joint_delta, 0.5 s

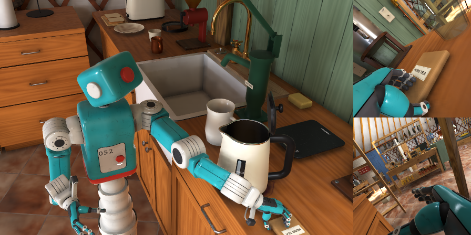R joints 4 7 6 145 30 -63 75, 351 -98 25, 52 83 -18, 84 -54 -4, 63, tips 10 -8 81, 14 69 82, 3 70 83, -8 70 80, -19 69 68. L joints 87 11 2 23 -43 -69 63, 529 334 16, 22 22 -95, -32 -90 -28, 34, tips 10 -9 82, 14 -53 83, 3 -53 83, -8 -53 80, -19 -54 72. Torso joints 293. Camera 948 -125 721, -77 32 -55, 38 93 0

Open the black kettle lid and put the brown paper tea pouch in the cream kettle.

R500500500499500501500500 L501497485481484518525489t500495500i500505500m500505500r500505500l500506500
